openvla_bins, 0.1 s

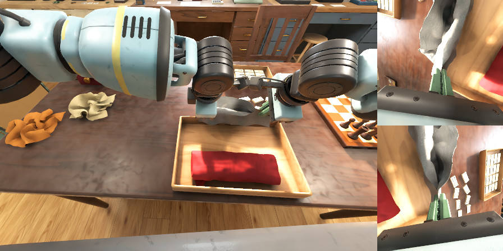R 232 -43 438, 1 23 97, 4 -97 23, 3. L 44 -51 444, 2 23 97, -4 97 -23, 2. Base. Head -3 52. Camera 425, 0 -62 -79

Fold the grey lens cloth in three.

128 132 130 138 129 127 1 128 132 130 138 128 127 4 128 128 128 128 128
